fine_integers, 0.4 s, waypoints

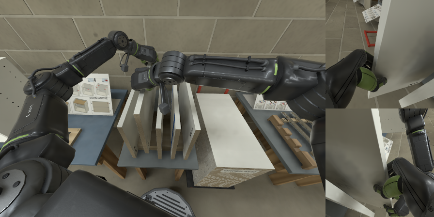R 439 239 355, 66 22 -72, -31 95 0, 13, tips 16 35 124, 21 63 126, 4 64 125, -12 64 122, -27 60 110. L 656 312 356, 66 20 -73, -30 95 -1, 13, tips 16 -30 124, 23 -58 125, 4 -58 125, -13 -58 122, -28 -55 109. Base. Head 21 46. Camera 102 33 633, 65 24 -72, 35 -94 0
43889,23863,35548,-3791,23506,1529,1329,1558,3482,12411,2068,6261,12562,413,6361,12521,-1226,6361,12165,-2710,5975,10964,65561,31240,35618,-3686,23621,1363,1310,1625,-3001,12429,2261,-5803,12533,369,-5819,12484,-1262,-5776,12176,-2805,-5536,10944,0,0,0,3606,7987

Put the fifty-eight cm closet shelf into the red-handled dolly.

43408,23738,37787,-3711,23483,1573,0,1758,6582,11011,2033,4314,11870,436,5617,12203,-1248,5832,11995,-2705,5982,10963,65203,31070,37805,-3782,23655,1342,0,1776,-6218,11029,2030,-4126,11825,442,-4892,12050,-1152,-5133,11965,-2798,-5616,10943,13,4,-8,3603,7985
